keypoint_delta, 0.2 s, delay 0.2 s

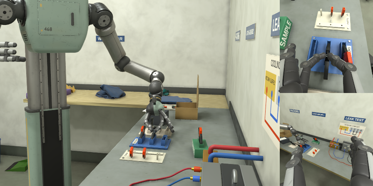R -421 41 1084, 99 7 14, 15 -20 -97, 126, tips 0 -75 145, 23 74 147, 0 74 147, -23 74 147. L 72 407 1484, -6 76 -65, -98 7 17, 1, tips 0 11 144, 23 -86 141, 0 -8 146, -23 -87 141. Base. Camera 477, 0 15 99, 100 0 0

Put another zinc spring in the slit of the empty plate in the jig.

R500500500 L497502501505500498497501500t500495498i500500500m500507497r500500500 B500500500
